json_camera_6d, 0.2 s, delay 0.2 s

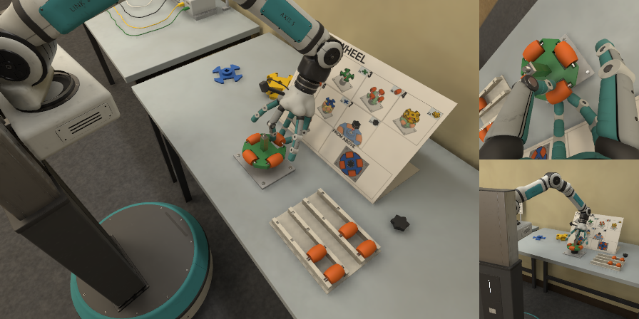R 113 -65 862, -35 77 53, 79 -7 61, 29, tips 0 -22 146, 89 -29 145, 13 19 146, -14 19 146, -89 -29 145. Base. Camera 711, -5 -63 -77
{"arm": {"position": [0.113, -0.065, 0.862], "rotation": [-0.509, -0.632, 0.584, 0.786, -0.065, 0.614], "gripper": 0.029, "thumb": [0.000, -0.022, 0.146], "index": [0.089, -0.029, 0.145], "middle": [0.013, 0.019, 0.146], "ring": [-0.014, 0.019, 0.146], "little": [-0.089, -0.029, 0.145]}, "base": [0.000, 0.000, 0.000]}

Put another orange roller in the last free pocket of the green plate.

{"arm": {"position": [0.115, -0.058, 0.868], "rotation": [-0.511, -0.679, 0.527, 0.770, -0.089, 0.632], "gripper": 0.015, "thumb": [0.000, -0.013, 0.142], "index": [0.089, -0.029, 0.145], "middle": [0.010, 0.012, 0.143], "ring": [-0.010, 0.012, 0.143], "little": [-0.089, -0.029, 0.145]}, "base": [0.000, 0.000, 0.000]}
